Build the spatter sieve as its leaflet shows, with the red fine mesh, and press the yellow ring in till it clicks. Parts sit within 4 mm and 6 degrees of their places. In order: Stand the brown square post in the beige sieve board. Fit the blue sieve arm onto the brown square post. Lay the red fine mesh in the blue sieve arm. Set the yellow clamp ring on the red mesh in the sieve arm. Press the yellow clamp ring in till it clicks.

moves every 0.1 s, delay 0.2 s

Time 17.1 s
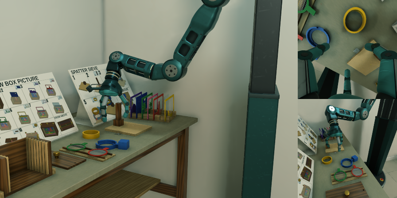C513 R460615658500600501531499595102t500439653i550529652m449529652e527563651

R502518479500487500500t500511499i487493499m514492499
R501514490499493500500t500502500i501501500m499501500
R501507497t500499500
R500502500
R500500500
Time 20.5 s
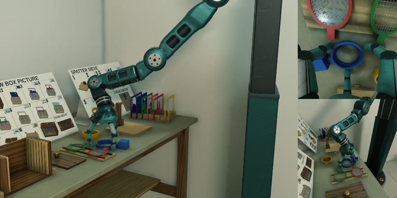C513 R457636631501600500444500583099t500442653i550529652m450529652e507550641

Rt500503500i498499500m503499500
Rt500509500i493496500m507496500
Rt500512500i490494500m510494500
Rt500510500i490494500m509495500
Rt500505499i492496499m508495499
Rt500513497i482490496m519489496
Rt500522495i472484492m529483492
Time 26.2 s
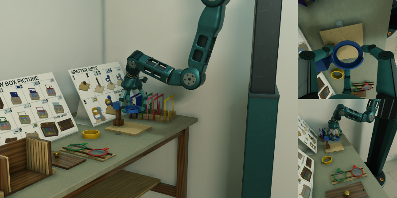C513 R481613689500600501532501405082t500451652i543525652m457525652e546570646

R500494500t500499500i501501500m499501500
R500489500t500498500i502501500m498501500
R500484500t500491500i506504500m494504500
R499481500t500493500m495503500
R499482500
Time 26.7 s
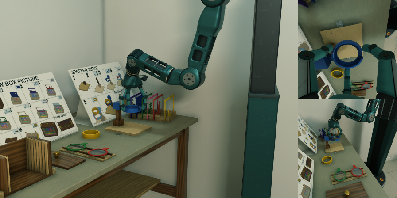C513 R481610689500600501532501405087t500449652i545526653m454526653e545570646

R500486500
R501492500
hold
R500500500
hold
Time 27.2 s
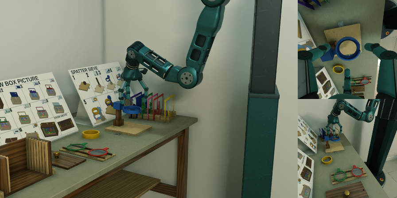C513 R481602689500600501532501405100t500442652i551529653m450529653e543569647

R499500498500499500500t500504500i498499500m502499500
R498501489500496500500t500510500i493496500m507496500
R497502479500492500500t500513500i490494500m510494500
R494505469500487500500t500512497i490494499m510494499
R491507463500483500500t500511492i490494494m510494494
R490509461500482500500t500511488i490494490m510494489
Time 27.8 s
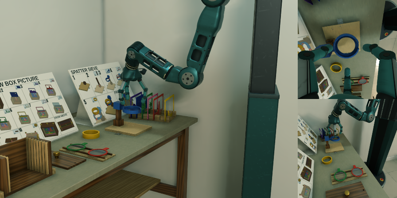C513 R480603683500600501540501408081t500453652i543525653m457525653e545570644

R489511461499482500500t500511488i489494486m511494486
R488512462499481500500t500510492i490494490m510494490
R489512462500481500500i491495494m509495494
R489513462499482500500i493496498m507496498
R489512462499482500500t500502500i497498499m504498499
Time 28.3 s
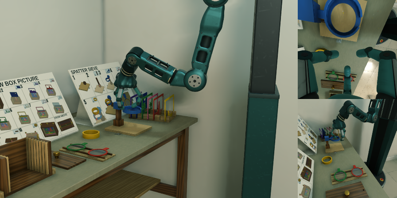C513 R474608663500600501568501427043t500471637i527515638m474515638e549571639

R489512462499482500500t500503500i497499500m502499500
R489512462499482500500t500495502i497498499m502499499
R488513462499482500500t500503497i491495496m508495496
R488513462499482500500t500503498i498499499m502499499
R489514462499482500500t500509496i494497497m506497497
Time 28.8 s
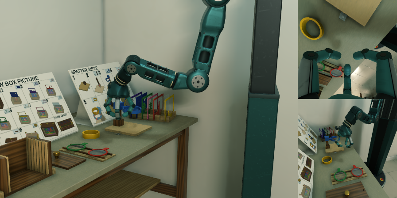C513 R468615642500600501589500454033t500472638i520512636m480512636e548571636

R489514463499482501500t500501501i504502502m496502502
R489515464499482501500
R490515466500483500500t500498502
R493515474500487500500
R495512483499492500500
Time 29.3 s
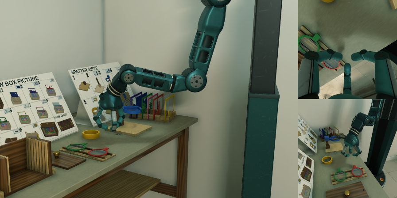C513 R462622624500600500598500482027t500477636i518511636m482511635e544570634

R498507492
R499502498499499501500
hold
hold
R501509501500500500500
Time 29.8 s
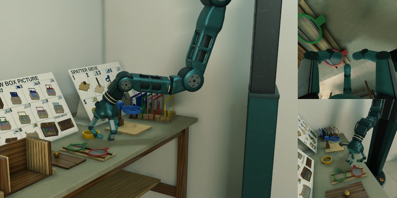C513 R460627616500600500600500496030t500476637i520512636m480512636e542569632

R501518501500499500500
R501519501
R500516500
R500513500
R500511500
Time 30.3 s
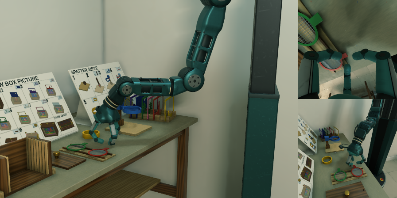C513 R460633616500600500600500497030t500476637i520512636m480512636e542569632

R500506500
R500502500
hold
hold
R500501500t500506500i496498500m504498500
hold
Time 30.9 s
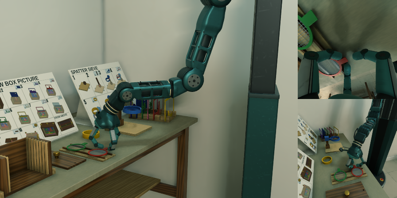C513 R460637616500600500600500497030t500476637i520512636m480512636e541569632

Rt500505500i496498500m504498500
Rt500504500i496498500m504498500
Rt500503500i496498500m504498500
Rt500504500i496498500m504498500
Rt500499500i496497500m499500500
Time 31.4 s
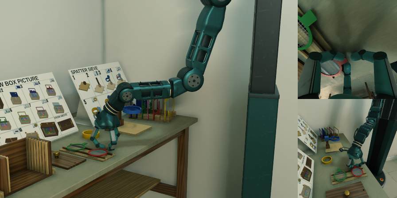C513 R460638616500600500600500497017t500484637i514508637m485509636e541569632

Ri496497500
Ri496497500m500500499
Ri496497500
Ri495497500
Ri495497500
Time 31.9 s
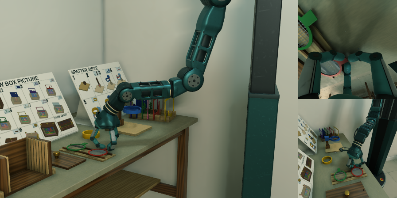C513 R460638616500600500600500497013t500483637i509505637m485509636e541569632

Rt500504498i497498497m504498498
R500499501t500507496i494497494m508495495
R501490502500501500500t500506497i496498495m507496496
R503481506500504500500t500503499i499499499m505497498
R509474517500512500500
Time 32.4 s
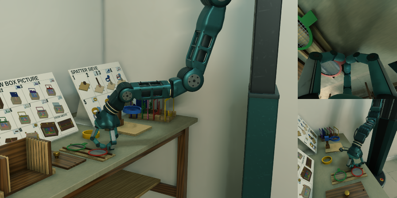C513 R460636616500600500600500496008t500485636i504502635m486508636e542569632

R515472529500520499500t500503498
R519472537500526500500m505497497
R521473541501529500500
R522474543501530499500
R522475543500530499500
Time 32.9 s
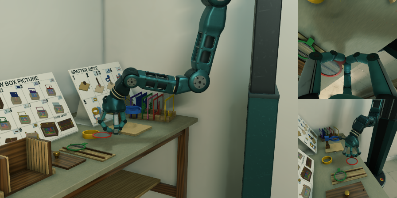C513 R467623629499600500594501466008t500484636i504502635m486508637e548571635

R523476543500530499500
R523476544501530499500
R523476545501530499500m505497496
R522476545501530499500t500504498i499500500
R523477545501530499500
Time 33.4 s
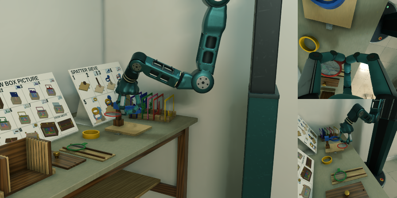C513 R479610652500600500562500422008t500484636i504502635m486508637e553572638

R523480545500529499500
R522488543500528500500
R520496539501526499500i498499498
R514506527501520499500
R507513514501512499500
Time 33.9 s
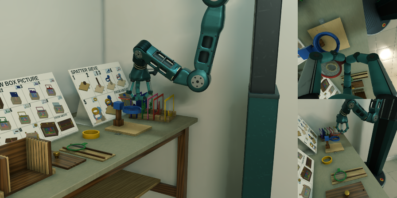C513 R492600677499600499509500400008t500485637i504502635m486508636e551571642

R502511505
R500504501500501500500
R500500500
hold
R500501500500500499500
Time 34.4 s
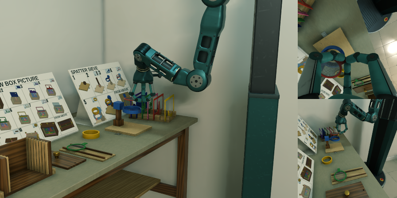C513 R494604681500600500498500400008t500484637i504502635m486508636e551571642

R500504500500500496500
R501507500499500493500
R501511501499501492500
R500514501499501492500
R500514500
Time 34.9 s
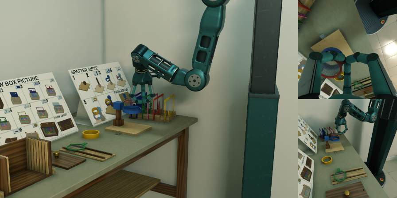C513 R495606681507600499498499400008t500484637i504502635m486508636e550571643

R500512500
R500510500
R500508500
hold
hold
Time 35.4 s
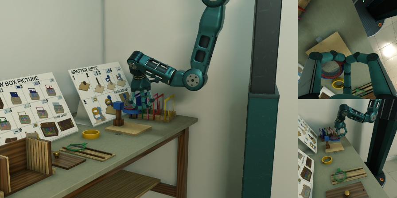C513 R495613681512599498497498400008t500484637i504502635m486508636e548571643

R500500500
hold
hold
R500502500500500501500
R500503500501500502500
R500504500502500503500
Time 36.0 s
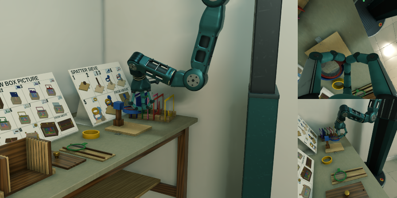C513 R495614681512599498497498400008t500484637i504502635m486508636e548571643

R500504500502499503500
R500504500501499503500
R500504500501500504500
R501504500501500504500
R500504500502500503500
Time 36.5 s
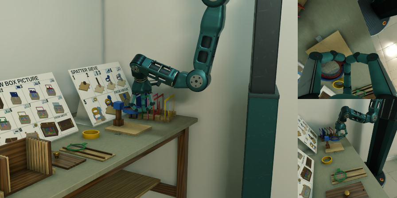C513 R495616681506600501498501400008t500484637i504502635m486508636e552571642

Rt500504496i499499498m504498497
R500501500
hold
hold
Rt500503498i499500500m503498499
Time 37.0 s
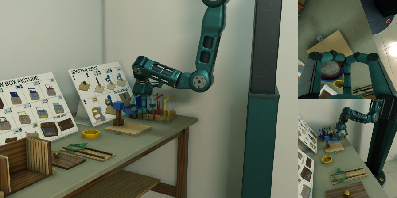C513 R495617681503600503498503400008t500484636i504502635m486508636e554572641

R500501500t500501500m501499500
R501501500t500499500i501500500m499500500
R502501499t500498500i501501500
Rt500498500i502501500m498501500
R501500499t500497500i503502500m497501500
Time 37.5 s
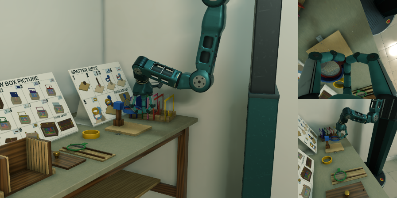C513 R495618681503600502498503400009t500483636i505503635m485508636e554572641

Rt500496500i506504500m496502500
Rt500498500i510506501
Rm499500500
Rt500499502i508504503m499501502
Rt500487511i515509512m489506511
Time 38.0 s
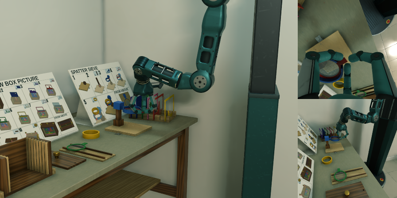C513 R495618681503600502498502400022t500480636i514508635m482511636e555572641

Rt500466517i533519518m469518518
Rt500451514i545526515m456525515
Rt500453505i542524505m460523505
Rt500469498i528516498m473515498
hold
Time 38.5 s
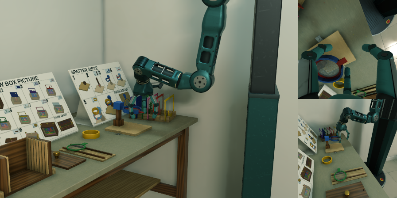C513 R495618681503600502498502400122t500430655i560535655m440535655e555572641

Rt500495499
hold
hold
R497490501502499500500t500509500i496498500m503498500
R491478501505498501500t500513500i491495500m508495500
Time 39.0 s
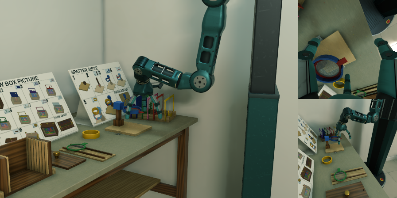C513 R495618681503600502498502400148t500415653i573542652m427542653e555572641

R481470499506493501500i490494500m510494500
R471469495505489500500t500508500i490494500m509495500
R461475490502484499500t500505500i490494500m509495500
R454485486499480499500t500505500i490494500m509495500
R451496484498478499500t500505500i490494500m509495500
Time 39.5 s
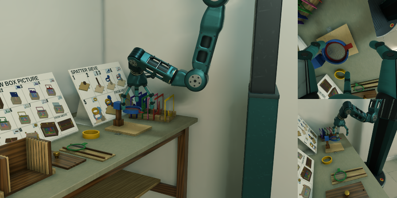C513 R483604679502599511514510401120t500431653i559534653m440535653e545570642

R450503484498478499500t500506500i491495500m509495500
R452510484497478499500t500507500i496498500m508495500
R453516484496478499500t500508500i496498500m503498500
R455522484496479500500t500508500m503498500
R457525484496479500500t500499500i494497500m504497500
